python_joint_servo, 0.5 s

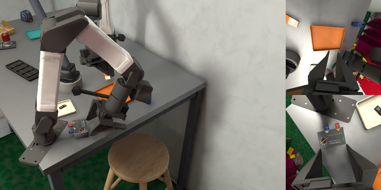R joints 32 14 123 68 88 0, 184 -217 20, -38 -21 -90, -52 86 2, 75. L joints 79 7 102 57 101 -50, 188 -17 110, 23 -20 -95, 75 -58 31, 24. Camera 512 -836 660, -19 78 -60, 97 25 2
right.servo_j([0.559, 0.250, 2.150, 1.193, 1.545, 0.007])
right.gripper.move(0.075)
left.servo_j([1.381, 0.128, 1.772, 0.991, 1.764, -0.871])
left.gripper.move(0.024)

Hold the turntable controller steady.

right.servo_j([0.559, 0.204, 2.207, 1.183, 1.544, 0.006])
